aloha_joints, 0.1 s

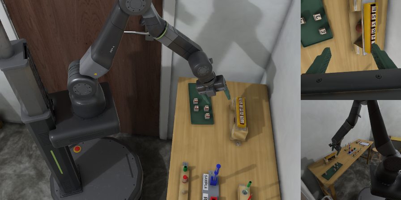R joints 10 38 96 -8 21 -71, 592 -170 178, 42 -12 -90, 83 -36 43, 79. Torso joints 508. Base. Camera 84 -934 1274, 16 60 -78, 96 -27 -1
[0.174, 0.660, 1.676, -0.137, 0.359, -1.231, 0.72, 0.508, 0.000, 0.000, 0.000]

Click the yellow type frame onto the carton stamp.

done
